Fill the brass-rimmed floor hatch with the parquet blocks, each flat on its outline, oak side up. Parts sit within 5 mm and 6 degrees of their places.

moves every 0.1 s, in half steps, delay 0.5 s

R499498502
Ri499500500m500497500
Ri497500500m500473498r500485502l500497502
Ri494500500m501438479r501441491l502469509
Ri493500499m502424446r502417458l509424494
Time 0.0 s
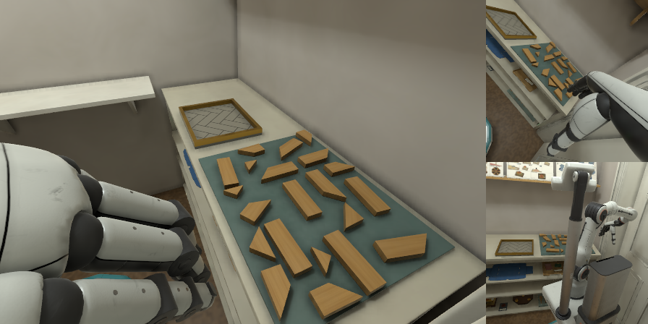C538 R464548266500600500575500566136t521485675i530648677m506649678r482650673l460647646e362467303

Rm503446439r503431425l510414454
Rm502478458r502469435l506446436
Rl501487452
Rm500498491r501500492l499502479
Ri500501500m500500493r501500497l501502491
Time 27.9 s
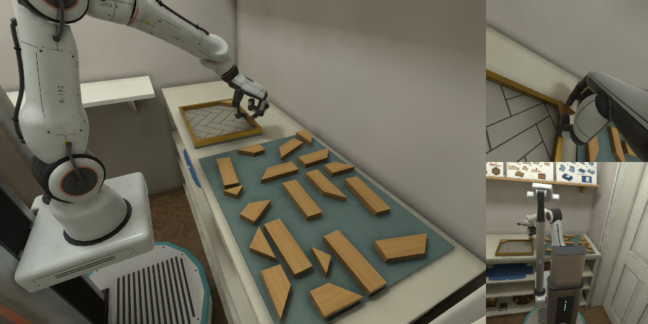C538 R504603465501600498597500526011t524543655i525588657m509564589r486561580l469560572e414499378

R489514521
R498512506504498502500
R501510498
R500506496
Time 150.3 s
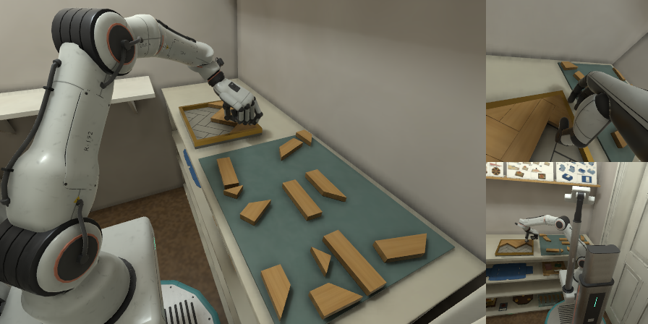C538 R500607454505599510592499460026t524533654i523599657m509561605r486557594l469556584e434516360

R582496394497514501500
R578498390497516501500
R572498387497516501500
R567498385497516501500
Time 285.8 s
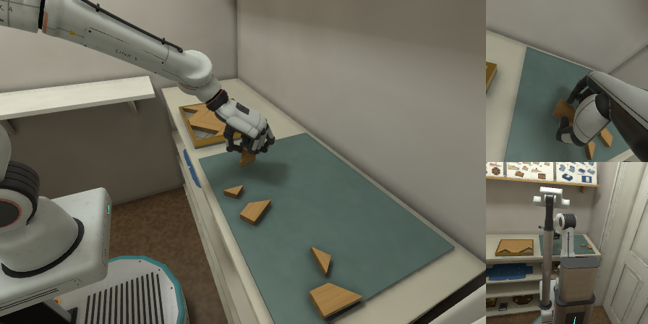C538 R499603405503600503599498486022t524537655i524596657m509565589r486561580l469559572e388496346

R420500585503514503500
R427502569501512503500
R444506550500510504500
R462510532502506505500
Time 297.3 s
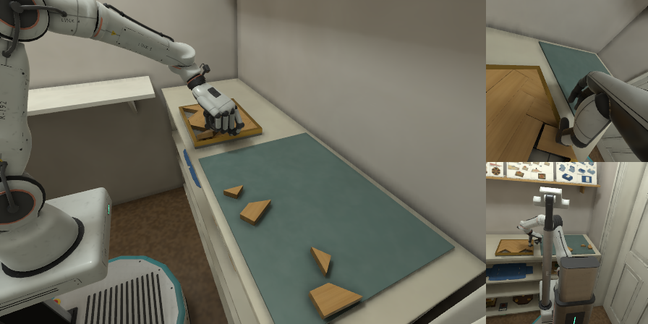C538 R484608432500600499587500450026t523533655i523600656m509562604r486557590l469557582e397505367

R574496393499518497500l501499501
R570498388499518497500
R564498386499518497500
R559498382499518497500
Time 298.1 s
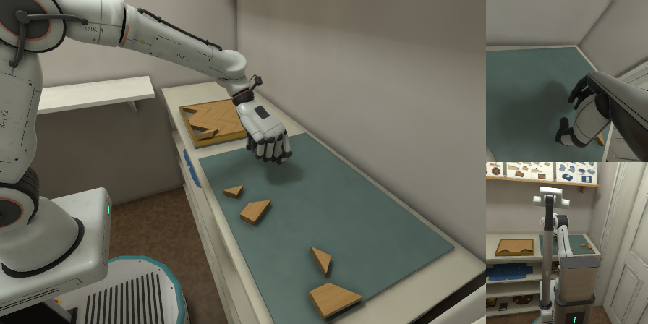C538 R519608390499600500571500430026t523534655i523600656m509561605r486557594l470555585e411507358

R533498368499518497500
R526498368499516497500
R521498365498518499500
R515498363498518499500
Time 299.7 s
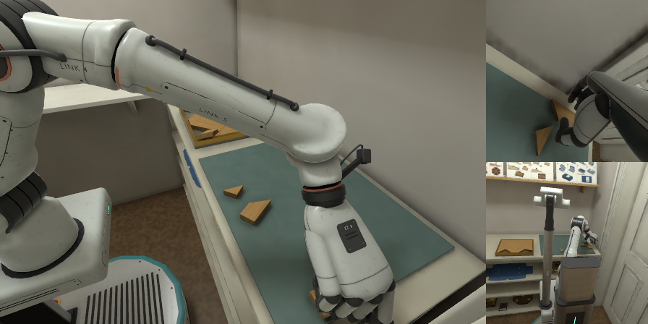C538 R540610296500600500536500407026t523534655i523600656m509561605r486557594l470555585e425512331

hold
hold
R497500501
R497500503
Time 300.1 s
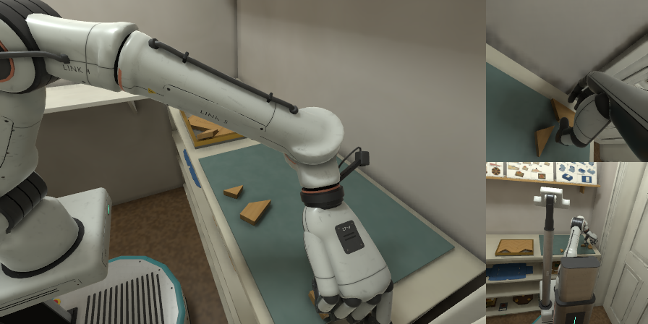C538 R540610297500600500536500407026t523534655i523600656m509561605r486557594l470555585e425512331

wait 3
R498502499
R498508499501500498500
R497516497
R497516497
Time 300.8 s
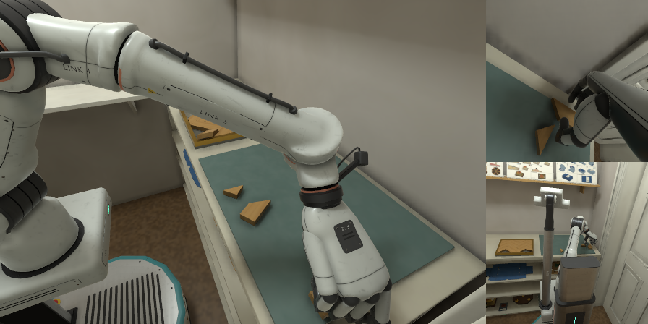C538 R540611297500600500536500407026t523534655i523600656m509561605r486557594l470555585e425512331

R498512499
R497508501
R497504501
R498502499
hold
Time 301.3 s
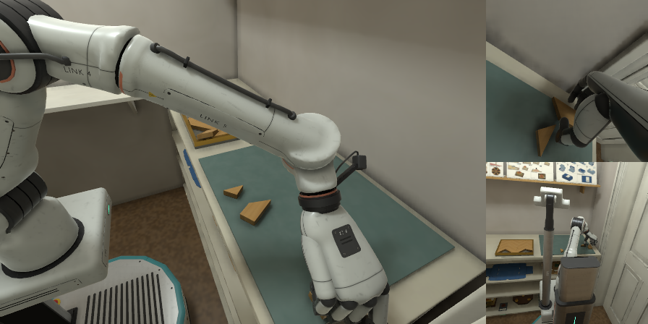C538 R540614296500600500536500407026t523534655i523600656m509561605r486557594l470555585e426513331

hold
Rt500504500i500497500
Rt501506500i501495500
Ri501495500
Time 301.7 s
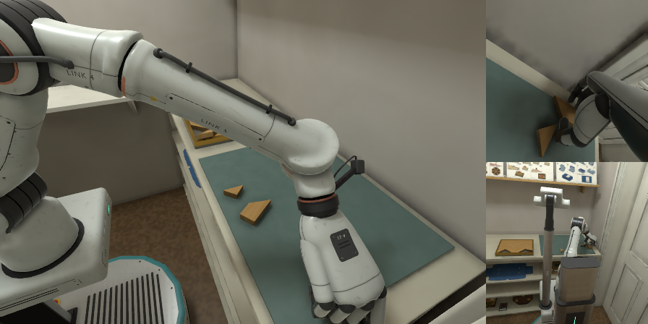C538 R540615296501600500536500407026t523534655i523600656m509561605r486557594l470555585e426513331

Rt500499500i500499500
Rt500502498i500496498m500500499r500501498l500500499
Rm500500497r500501497l500501497
R497498501t500504499m500500496r500500496
R497492501m500500496r500500497l500501497
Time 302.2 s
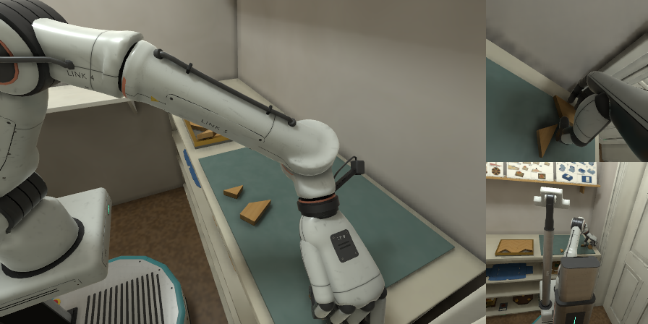C538 R540615296501600500536500407021t524537655i524597657m509561605r486557594l470555585e426513331

R497486501t501505499i501496499m500501497r500501497l500500497
R500476500t501506498i501495499m500501497r499501497
R500470500i501494499r499501497l500500498
R497470501t501507498i501493498m500500498l501501498
R497476501
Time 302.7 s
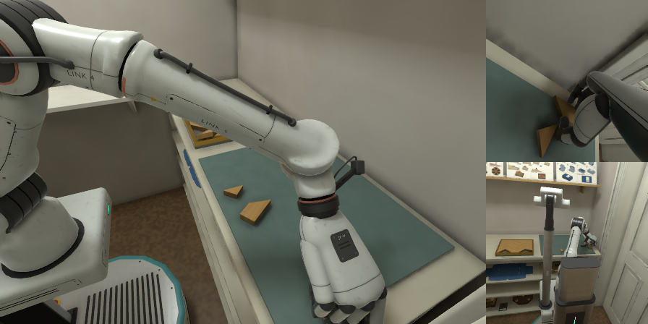C538 R540615296500600500536500407021t524537655i524596656m509561601r486557591l470556582e426513331

R498484499t500509497i501492497m500500497r500501498l501501498
R498490499
Rt500510497i501491497m500500497r500501498
R497496501i502490496r500501498l500500499
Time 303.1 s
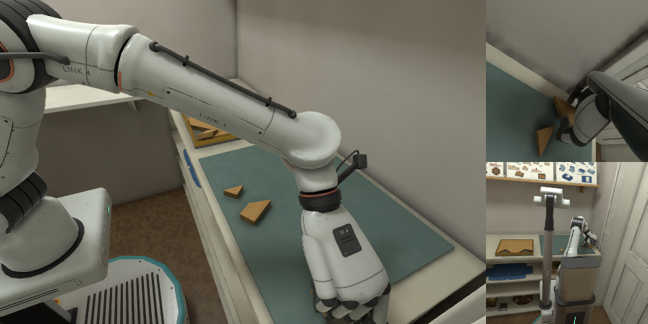C538 R540611296501600500536500407021t524537655i524596657m509562598r486558587l469556579e425512331

Rt501511496i502489496r500501498l500500498
Rt501512496m500501498r500501498
R498496504
R500490520500494500500t502513496i502487495m500501498r500501498l501501499
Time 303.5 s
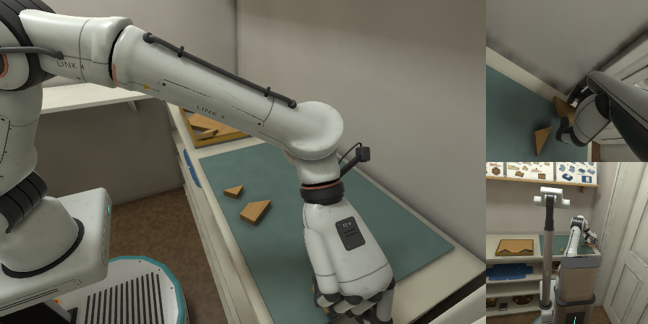C538 R540608296501600500536500407021t524537655i524596657m509562595r486559585l470558577e424511331

R501480544502486501500
R499476574502476501500t502514495i502486494m500500498r499501498l500501499
R499478600500466500500
R496486622500460500500
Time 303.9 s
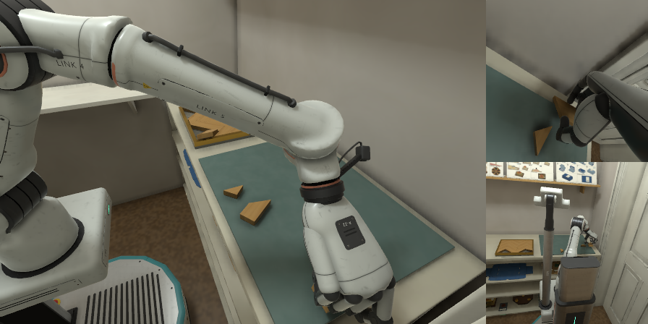C538 R540608297501600500536500407021t524537655i524596657m509563592r486560583l469558575e424511331

R491494633502456501500
R482498638502452501500t500515494m500501499r500500498l501500499
R477498636504452502500
R470498635504452502500
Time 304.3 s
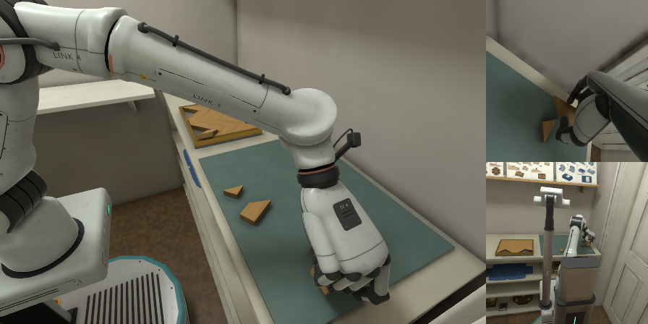C538 R540604309500600501549501413021t524537655i524595657m509564591r486561581l469559574e420508335

R466498631504454500500
R460496629506454501500
R454498628506452501500
R447498623504452500500
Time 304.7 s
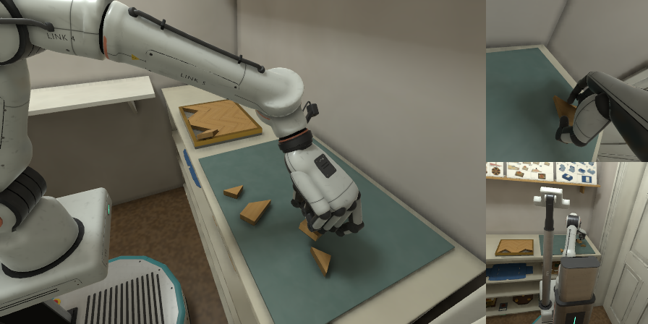C538 R538603338499600500575501434022t524537655i524595657m509564590r485561580l469559573e412504341

R442498621506452502500
R436498618506452502500
R434498613506454502500
R429498609506454502500
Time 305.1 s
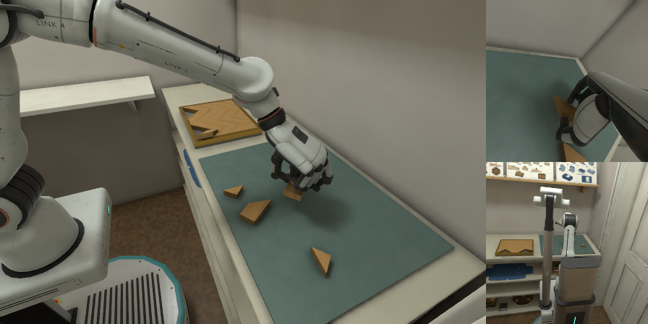C538 R531603367498600500593502464022t524537655i524596657m509564589r485561579l469559572e405501345

R425498605508452501500
R417498602508450501500
R413496596506452502500
R410498592506454502500
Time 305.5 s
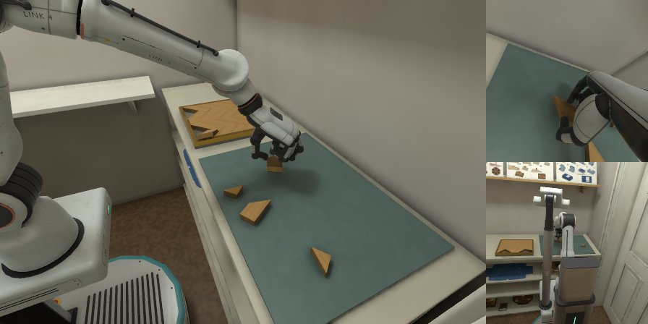C538 R518603394497600500600503500022t524537655i524596657m509564589r485561579l469559572e398499347

R410498588507454503500
R404498583507452503500
R401498579507452503500
R396498575507452503500
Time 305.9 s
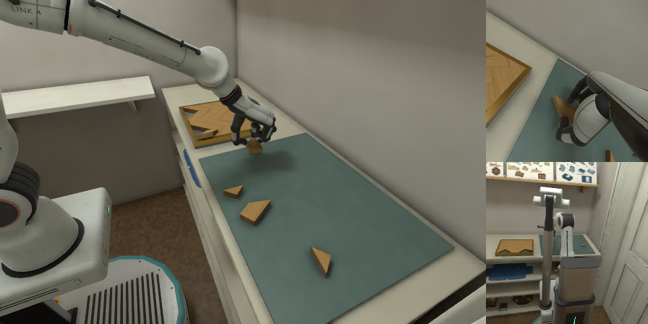C538 R499603419497600501592503539022t524537655i524596657m509564589r485561579l469559572e393497348

R398498565507454503500
R402496556507456503500
R413498545507462505500
R436506533505472504500
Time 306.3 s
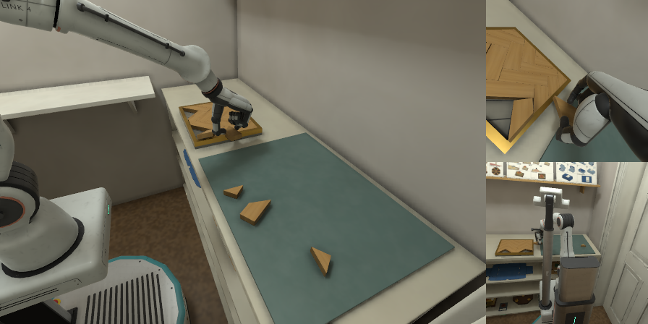C538 R481603436496600501575502566022t524537655i524596657m509564589r485561579l469559572e388497348

R456514520505480504500
R477518508
R494518499
R502514496
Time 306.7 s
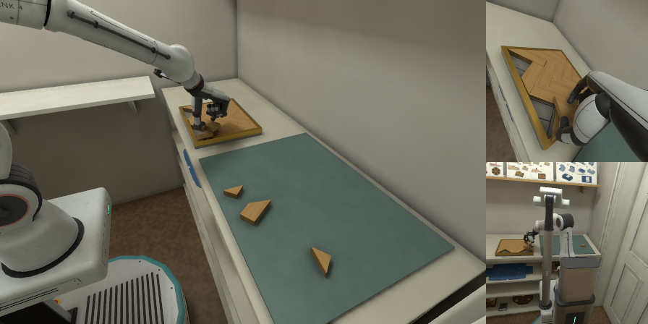C538 R460603449495600502550500587022t524537655i524596657m509564589r485561579l469559572e385496348

R502508496
R501502498
R501500498
hold
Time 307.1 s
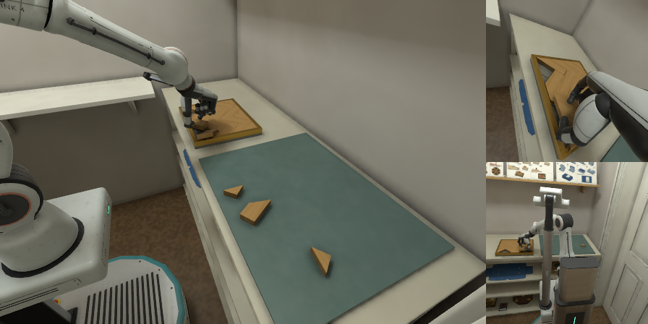C538 R451606454494600503539499592022t524537655i524596657m509564589r485561579l469559572e386496350

hold
hold
hold
hold
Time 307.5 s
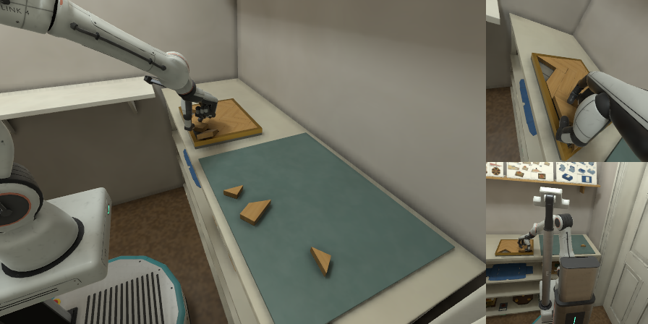C538 R452608454493600504539499592022t524537655i524595657m509564589r485561579l469559572e386497351

R502500496503498503500
R502502494505496509500
R502502494503496508500
R502504496502498505500
R502508496
R502512496
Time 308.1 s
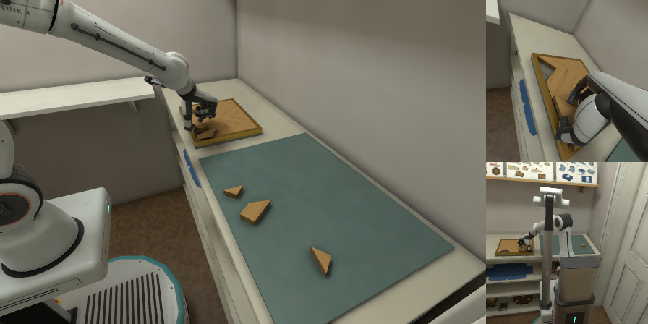C538 R452608454493600504539499592022t524537655i524595657m509564589r485561579l469559572e387497351

R502512496
R502512496
R502512496
R503512499
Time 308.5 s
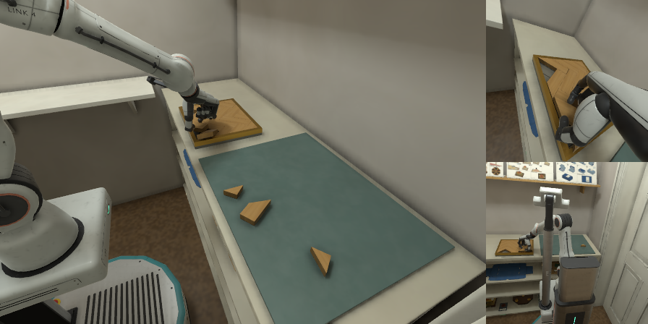C538 R451609454488599506537499593022t525537655i524595657m509564589r485561579l469559572e389497352

hold
hold
R501498498
hold
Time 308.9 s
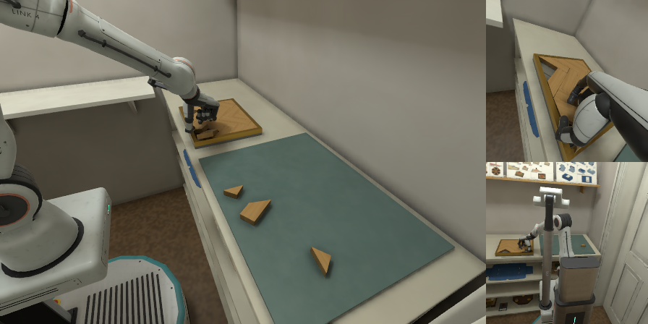C538 R451611454488599506537499593022t525537655i524595656m509564589r485561579l469559572e389498352

hold
Rt500508498i501493498
Rt500501500i500499500l500500501
Rt500499500i500501500l500500501
